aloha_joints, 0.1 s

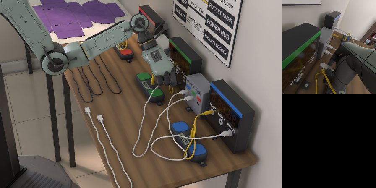R joints -46 18 95 -33 -93 86, 563 345 838, 17 26 -95, 75 -66 -5, 4, tips 22 39 129, 24 70 131, 8 55 75, -13 52 67. Torso joints 620. Base. Camera 1005 -902 1702, -34 75 -57, 90 43 4
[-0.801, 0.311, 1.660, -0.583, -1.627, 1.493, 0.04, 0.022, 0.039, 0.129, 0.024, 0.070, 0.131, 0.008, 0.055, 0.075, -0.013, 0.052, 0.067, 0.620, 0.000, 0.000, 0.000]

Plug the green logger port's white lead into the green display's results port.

[-0.798, 0.345, 1.614, -0.580, -1.622, 1.484, 0.00, 0.023, 0.046, 0.126, 0.025, 0.062, 0.128, 0.008, 0.055, 0.075, -0.013, 0.052, 0.067, 0.620, 0.000, 0.000, 0.000]
